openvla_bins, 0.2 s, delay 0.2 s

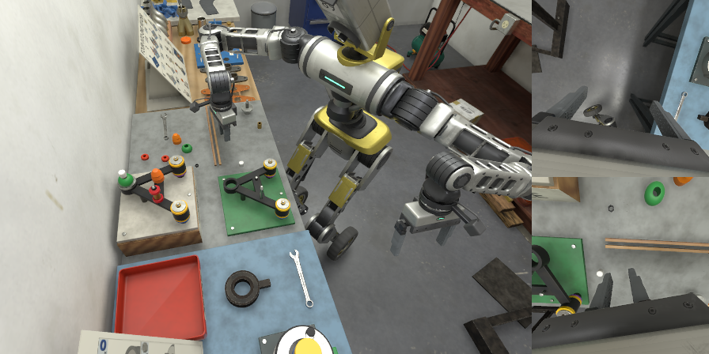R -142 -148 1046, -3 63 77, -48 -69 54, 29. L 353 156 697, 3 80 59, -97 16 -17, 110. Base. Camera 836, 3 -63 -78

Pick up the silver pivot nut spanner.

111 121 136 127 147 152 66 128 128 128 128 128 128 255 128 128 128
